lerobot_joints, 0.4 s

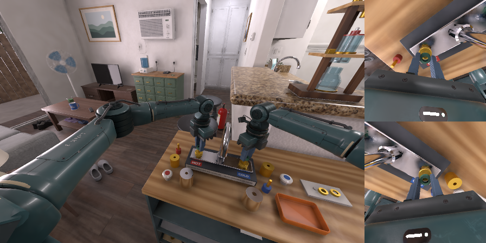R joints 89 20 -91 67 90 -88 2, 568 -106 92, 0 1 -100, 71 -71 -1, 26. L joints 89 17 -92 65 91 -88 3, 568 94 92, -1 0 -100, -71 -71 1, 26. Torso joints 324. Base. Camera 116 28 495, 81 27 -51, 32 -95 0
{"right_j1.pos": 88.6, "right_j2.pos": 19.7, "right_j3.pos": -91.1, "right_j4.pos": 66.8, "right_j5.pos": 90.0, "right_j6.pos": -87.5, "right_j7.pos": 2.2, "right_grip.pos": 23, "left_j1.pos": 89.3, "left_j2.pos": 17.4, "left_j3.pos": -92.4, "left_j4.pos": 65.1, "left_j5.pos": 90.9, "left_j6.pos": -87.5, "left_j7.pos": 2.7, "left_grip.pos": 23, "t1.pos": 323.8, "forward.pos": 0.0, "left.pos": 0.0, "turn_left.pos": 0.0}

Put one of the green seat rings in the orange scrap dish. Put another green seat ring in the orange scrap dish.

{"right_j1.pos": 90.3, "right_j2.pos": 33.8, "right_j3.pos": -90.3, "right_j4.pos": 83.5, "right_j5.pos": 90.7, "right_j6.pos": -89.3, "right_j7.pos": 4.7, "right_grip.pos": 0, "left_j1.pos": 92.3, "left_j2.pos": 21.9, "left_j3.pos": -91.2, "left_j4.pos": 75.0, "left_j5.pos": 92.5, "left_j6.pos": -90.3, "left_j7.pos": 8.0, "left_grip.pos": 0, "t1.pos": 324.8, "forward.pos": 0.1, "left.pos": 0.0, "turn_left.pos": 0.0}
